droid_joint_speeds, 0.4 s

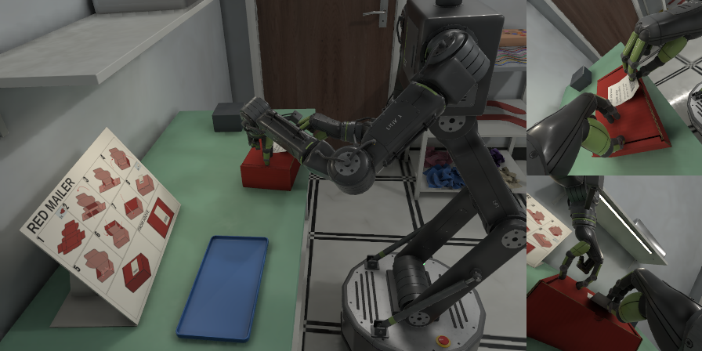R joints 3 7 -64 109 -82 -76 76, 402 -2 928, 80 -14 -58, 57 -10 81, 0, tips 15 42 124, 24 53 125, 6 53 124, -10 43 56, -22 42 51. L joints 48 29 -46 88 78 -76 -44, 490 77 910, 2 -3 -100, -11 99 -3, 30, tips 15 -24 124, 24 -69 125, 7 -69 125, -10 -40 66, -21 -39 60. Torso joints 463. Base. Camera 308 1133 1517, 16 -83 -53, -99 -13 -8

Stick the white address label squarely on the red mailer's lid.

[0.02, -0.03, 0.05, 0.09, 0.11, 0.01, -0.14, 1.00, 0.000, 0.000, 0.000, 0.000, 0.000, 0.000, 0.000, 0.000, 0.000, 0.000, 0.000, 0.000, 0.000, 0.000, 0.000, 0.00, 0.00, 0.00, 0.00, 0.00, 0.00, 0.00, 0.67, 0.000, 0.000, 0.000, 0.000, 0.000, 0.000, 0.000, 0.000, 0.000, 0.000, 0.000, 0.000, 0.000, 0.000, 0.000, 0.000, 0.000, 0.000, 0.000]
